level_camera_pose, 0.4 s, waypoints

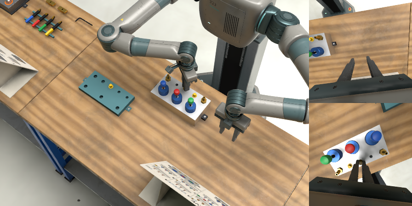R 73 1611 1018, 0 100 1, -33 0 94, 12. L 232 1539 741, 0 100 0, 79 0 -62, 48. Base. Camera 1701, -4 86 50, 100 4 0
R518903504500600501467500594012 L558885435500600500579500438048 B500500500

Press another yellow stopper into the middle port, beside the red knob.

R518905505500600500468500595000 L558885435500600500578500437048 B501500500
